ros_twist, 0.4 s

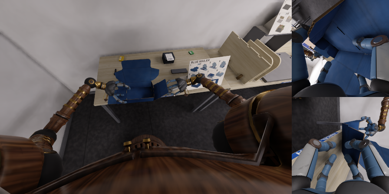R 568 -276 59, 5 88 -47, 73 29 62, 44, tips 0 -32 179, 32 0 179, 0 32 179, -32 0 179. L 599 101 66, -2 -81 -59, 4 59 -81, 102, tips 0 62 177, 100 5 175, 0 -59 179, -96 0 178. Base. Camera 99 -11 810, 49 -7 -87, -15 -99 0

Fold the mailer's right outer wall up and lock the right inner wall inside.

right_twist: {linear: {x: 0.000, y: 0.000, z: 0.000}, angular: {x: 0.00, y: 0.00, z: 0.00}}
right_gripper: {position: 0.045}
right_thumb: {thumb_x: 0.000, thumb_y: 0.000, thumb_z: 0.000}
right_index: {index_x: 0.000, index_y: 0.000, index_z: 0.000}
right_middle: {middle_x: 0.000, middle_y: 0.000, middle_z: 0.000}
right_ring: {ring_x: 0.000, ring_y: 0.000, ring_z: 0.000}
left_twist: {linear: {x: 0.000, y: 0.000, z: 0.000}, angular: {x: 0.00, y: 0.00, z: 0.00}}
left_gripper: {position: 0.132}
left_thumb: {thumb_x: 0.000, thumb_y: 0.021, thumb_z: -0.004}
left_index: {index_x: -0.012, index_y: -0.022, index_z: 0.010}
left_middle: {middle_x: 0.000, middle_y: 0.000, middle_z: 0.000}
left_ring: {ring_x: 0.003, ring_y: -0.002, ring_z: 0.000}
cmd_vel: {linear: {x: 0.000, y: 0.000}, angular: {z: 0.000}}
